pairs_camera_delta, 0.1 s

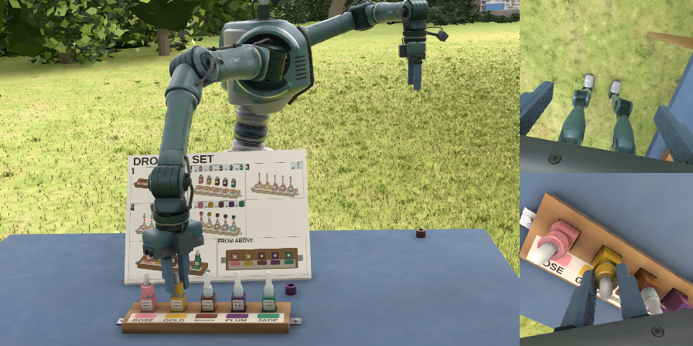R -163 219 1316, 4 97 25, 76 -20 62, 23. L 454 -265 1971, 4 97 25, -8 26 -96, 110. Base. Camera 612, -4 -97 -25

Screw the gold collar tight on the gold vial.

R: position x=+1 y=+0 z=-1 rotation rx=+1.0 ry=+22.8 rz=+5.9 grip=+15 | L: position x=+0 y=+0 z=+0 | base forward=+0 left=+0 turn_left=+0.0
